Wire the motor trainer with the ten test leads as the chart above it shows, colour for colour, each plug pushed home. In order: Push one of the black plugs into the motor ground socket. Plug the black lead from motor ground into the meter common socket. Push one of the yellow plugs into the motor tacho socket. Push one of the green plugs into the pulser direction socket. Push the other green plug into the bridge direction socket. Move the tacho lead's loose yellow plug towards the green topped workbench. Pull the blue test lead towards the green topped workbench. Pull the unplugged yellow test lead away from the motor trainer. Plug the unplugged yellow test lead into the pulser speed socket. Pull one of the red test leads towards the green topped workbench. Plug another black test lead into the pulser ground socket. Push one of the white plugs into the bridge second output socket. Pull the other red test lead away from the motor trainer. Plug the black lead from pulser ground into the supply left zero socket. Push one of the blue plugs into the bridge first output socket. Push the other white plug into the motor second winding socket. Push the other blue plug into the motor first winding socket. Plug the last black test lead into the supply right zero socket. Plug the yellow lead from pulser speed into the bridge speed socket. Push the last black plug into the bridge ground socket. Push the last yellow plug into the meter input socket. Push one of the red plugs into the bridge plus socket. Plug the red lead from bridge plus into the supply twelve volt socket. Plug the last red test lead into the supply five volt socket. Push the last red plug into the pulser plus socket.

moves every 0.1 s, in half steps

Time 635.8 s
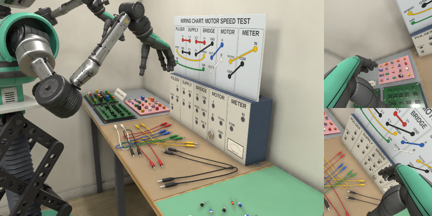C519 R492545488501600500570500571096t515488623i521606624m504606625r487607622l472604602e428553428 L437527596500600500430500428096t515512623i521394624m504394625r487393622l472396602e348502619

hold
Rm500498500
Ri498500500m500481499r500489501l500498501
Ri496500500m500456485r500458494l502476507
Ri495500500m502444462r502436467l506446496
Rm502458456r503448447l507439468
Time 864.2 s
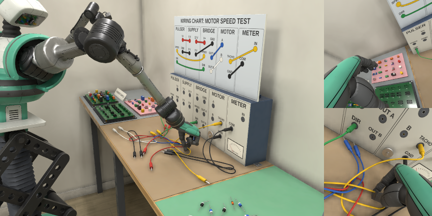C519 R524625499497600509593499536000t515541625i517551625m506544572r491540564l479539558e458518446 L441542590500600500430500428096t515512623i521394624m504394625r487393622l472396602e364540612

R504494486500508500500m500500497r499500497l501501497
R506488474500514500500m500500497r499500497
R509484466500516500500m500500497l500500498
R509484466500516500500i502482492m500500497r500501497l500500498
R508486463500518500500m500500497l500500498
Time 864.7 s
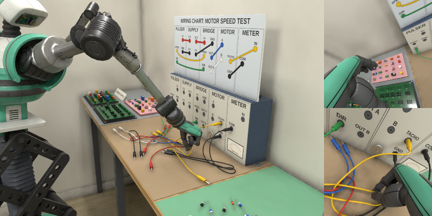C519 R525623494498600510596499527000t515541625i518550625m506544568r490540560l479540555e456515444 L440542590500600500430500428096t515512623i521394624m504394625r487393622l472396602e364540612

R508490463499518502500m500500497r500501497l500501498
R508492463499518502500m500500497l500501498
R508496463500518500500r500501498
R509498461500520500500m500501498l500501499
R509500461500520500500r500501499l500501499
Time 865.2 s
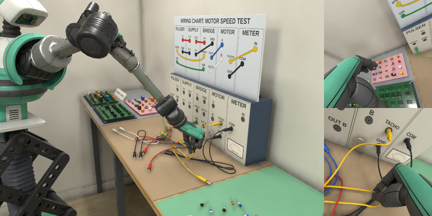C519 R528621483500599510600499509000t514541625i517550625m506544564r490542557l478541552e454514442 L441542590500600500430500428096t515512623i521394624m504394625r487393622l472396602e364540612

R509498461500520500500m500501499r500501499
R507500460500520500500
R509498461500518500500
R509500461497518501500
R509498461497518501500
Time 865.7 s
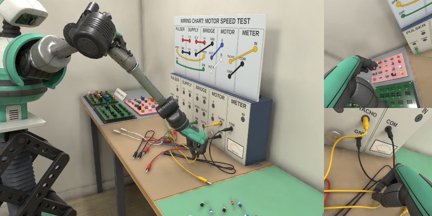C519 R530621473501599510600499492000t514541625i517550625m506545563r490543556l478542551e453514440 L440542590500600500430500428096t515512623i521394624m504394625r487393622l472396602e364540612

R507498465500518500500
R504498477500512500500
hold
hold
hold
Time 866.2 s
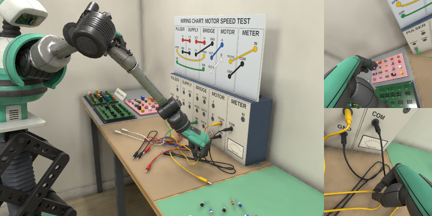C519 R531621468502600510599500483000t514541625i517550625m506545563r490543556l478542551e453513440 L440542590500600500430500428096t515512623i521394624m504394625r487393622l472396602e364540612

hold
hold
hold
R500500496501502498500
R502498492
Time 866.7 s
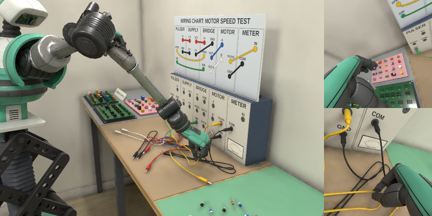C519 R531621468503599510598499483000t514541625i517550625m506545563r490543556l478542551e453514440 L441542590500600500430500428096t515512623i521394624m504394625r487393622l472396602e364540612

R503498488500504500500
R504498486500504500500
R501500487500504500500
R502498489500504500500
R503496488500504500500
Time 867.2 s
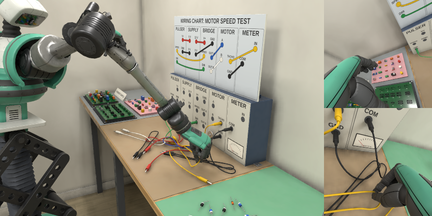C519 R532620465503599510598499479000t514541625i517550625m506545563r490543556l478542551e452513439 L441542590500600500430500428096t515512623i521394624m504394625r487393622l472396602e364540612

R503498488500504500500
R503498488500504500500
R503500488500504500500
R503498488500504500500
R501498487500504500500
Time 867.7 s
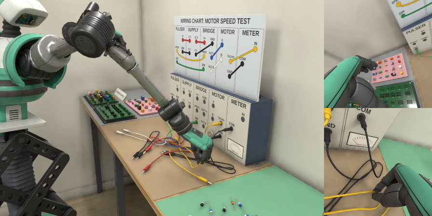C519 R533620462503599510597499476000t514541625i517550625m506545563r490543556l478542551e452513439 L441542590500600500430500428096t515512623i521394624m504394625r487393622l472396602e364540612

R503498488500504500500
R503498488500504500500
R503498488500504500500
R503498488500504500500
R503498488500504500500
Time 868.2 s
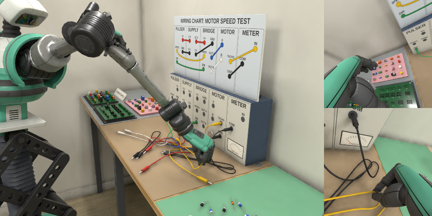C519 R534620459504599510596499473000t514541625i517550625m506545563r490543556l478542551e452513439 L441542590500600500430500428096t515512623i521394624m504394625r487393622l472396602e364540612

R501500487500504500500
R501498487500504500500
R503498488500504500500
R503498488498504499500
R503498488498504499500e502498504
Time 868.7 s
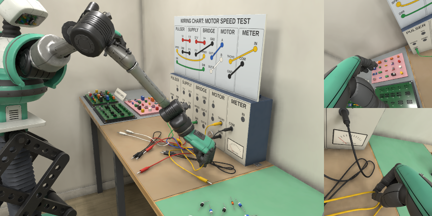C519 R534620456504599510595499469000t514541625i517550625m506545563r490543556l478542551e452513439 L440542590500600500430500428096t515512623i521394624m504394625r487393622l472396602e364540612

R503498488500504500500e501496505
R503498488e501498503
R502500489500504500500
R501498494
hold
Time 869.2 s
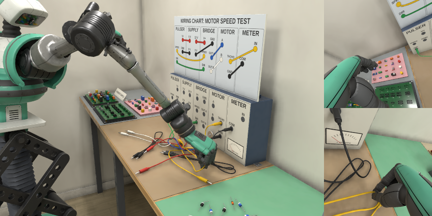C519 R535619454505599509594499466000t514541625i517550625m506545563r490543556l478542551e452512440 L441542590500600500430500428096t515512623i521394624m504394625r487393622l472396602e364540612

hold
hold
R499496497
R501494494
R503492490
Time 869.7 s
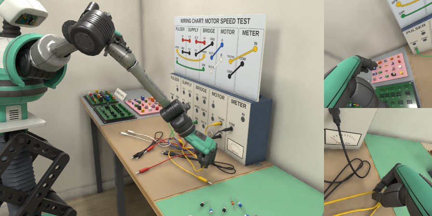C519 R535619453505599510594499466000t514541625i517550625m506545563r490543556l478542551e452512440 L441542590500600500430500428096t515512623i521394624m504394625r487393622l472396602e364540612

R502492489
R502490489500502500500
R502490489
R502492489
R502492489
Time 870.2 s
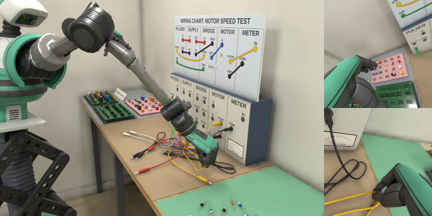C519 R535617451505599510594499466000t514541625i517550625m506545563r490543556l478542551e452510441 L441542590500600500430500428096t515512623i521394624m504394625r487393622l472396602e364540612

R502492489500502500500
R502492489
R502492489
R502490489
R502490489500502500500e502488513
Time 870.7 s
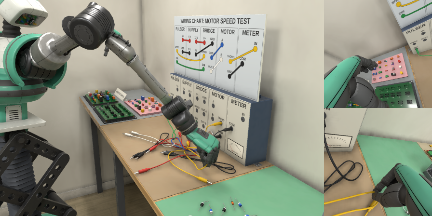C519 R536615448505599510594499465000t514541625i517550625m506545563r490543556l478542551e452508442 L441542590500600500430500428096t515512623i521394624m504394625r487393622l472396602e364540612

R502492489
R502492492
R502492492
R502492489
R500492488500502500500
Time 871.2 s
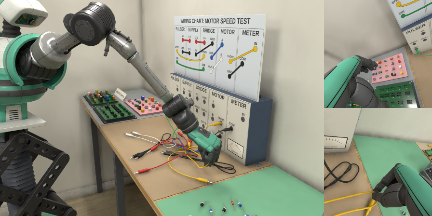C519 R537613446505599510593499464000t514541625i517550625m506545563r490543556l478542551e452506444 L441542590500600500430500428096t515512623i521394624m504394625r487393622l472396602e364540612

R502490489
R501490491
R502492489
R502492489500502500500
R502492489
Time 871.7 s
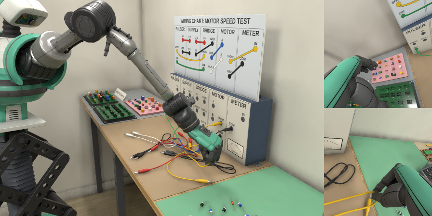C519 R537611444505599509593499463000t514541625i517550625m506545563r490543556l478542551e452504446 L440542590500600500430500428096t515512623i521394624m504394625r487393622l472396602e364540612

R502490489
R502490489
R502490489
R501492491500502500500
R501494494
